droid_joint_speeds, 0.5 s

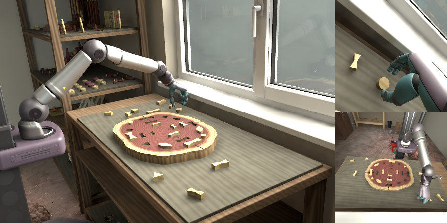R joints 4 53 12 59 -20 32 14, 779 41 63, 0 0 -100, 100 0 0, 44, tips 15 17 124, 23 76 125, 7 76 125, -10 40 66, -22 39 60. Torso joints 516. Base. Camera -97 -1412 582, 46 83 -31, 86 -50 -6

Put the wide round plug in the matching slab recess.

[0.01, 0.00, 0.02, 0.01, -0.02, 0.00, 0.01, 0.55, 0.000, 0.000, 0.000, 0.000, 0.000, 0.000, 0.000, 0.000, 0.000, 0.000, 0.000, 0.000, 0.000, 0.000, 0.000, -0.001, 0.000, 0.000, 0.000]
